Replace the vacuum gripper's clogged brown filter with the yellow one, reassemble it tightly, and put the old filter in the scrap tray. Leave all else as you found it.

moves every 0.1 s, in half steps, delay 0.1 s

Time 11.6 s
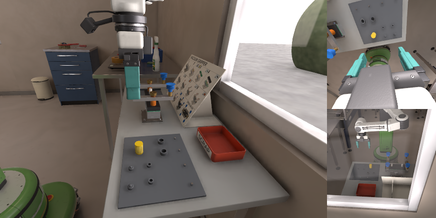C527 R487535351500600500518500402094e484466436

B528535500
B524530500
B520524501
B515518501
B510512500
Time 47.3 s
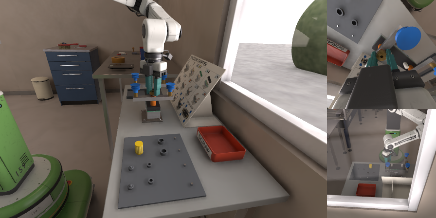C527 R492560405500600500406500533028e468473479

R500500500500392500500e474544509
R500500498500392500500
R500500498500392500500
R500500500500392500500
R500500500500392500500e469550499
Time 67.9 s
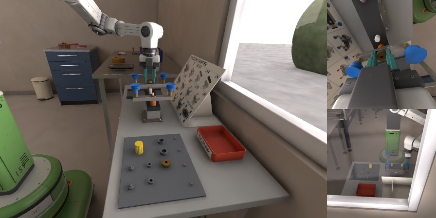C527 R484561447500600500403500476029e412497487

R500500500500392500500
R500500500500392498500
R498500500500392498500
R498500500500394500500e492530480
R498500500500394500500e497510493
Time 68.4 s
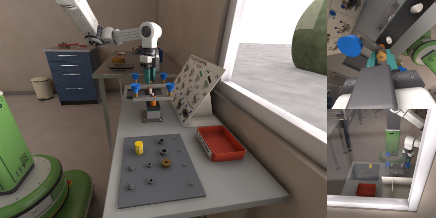C527 R484561447500600500466500406029e409510480

R498500500500392500500e498504498
R498500500500392500500e498504498
R498500500500392500500e500496502
R498500500500392500500e501494504
R498500500500394500500e500498502
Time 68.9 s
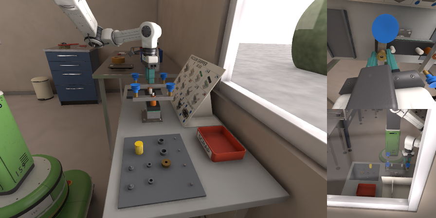C527 R484560447500600500559500420029e409510480

R498500500500394500500e500500500
R498500500500392500500e500496502
R498500500500392500500e502494502
R498500500500394500500e500498500
R498500500500394500500e500502498
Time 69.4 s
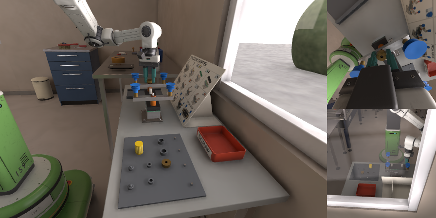C527 R484560447500600500600500504029e409510480

R498500500500392500500e497522485
R500500500500398500510
R500500500500436500507
R500500500500476500500
hold
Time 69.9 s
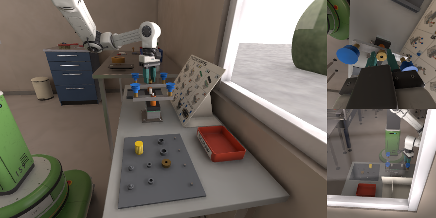C527 R484560447500600500575500566039e408516475

R500500498500508500500
R500500498500544500500e504472521
R500500498500584500500
R500498500500604500500
R500500500500608500500e512440537
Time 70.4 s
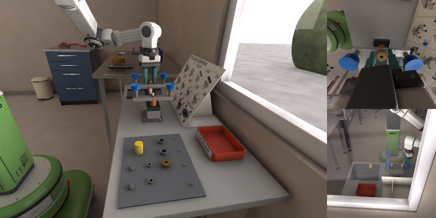C527 R484560447500600500598500522036e409509481

R500500500500608500500
R498498500500608500500
R500498500500606500500
R500498500500606500500e519444527
R500500500500608502500
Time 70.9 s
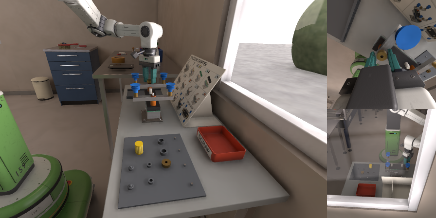C527 R484560447500600500573500431036e413494489

R500500500500608502500
R500500500500608500500
R500498500500608500500e521448515
R498498500500608500500
R500498500500606502500
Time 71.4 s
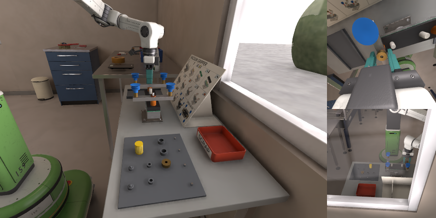C527 R484560447500600500483500402036e419480493

R500500498500606500500
R500500498500608500500e513474505
R498498500500608500500e506486501
R500498500500608502500e500502500
R500500500500608500500e500500500
